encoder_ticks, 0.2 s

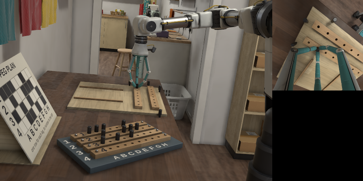R joints 73 81 -80 105 84 -81 -73, 484 -533 45, 0 0 -100, -12 99 0, 11, tips 0 -11 200, 11 6 200, -10 6 200. Torso joints 334. Base. Camera 471 1026 453, 1 -96 -27, -100 -3 9
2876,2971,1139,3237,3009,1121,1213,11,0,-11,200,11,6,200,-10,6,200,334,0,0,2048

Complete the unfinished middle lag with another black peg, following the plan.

2878,2972,1140,3237,3011,1118,1212,0,0,-3,198,2,1,197,-4,2,197,334,0,0,2048
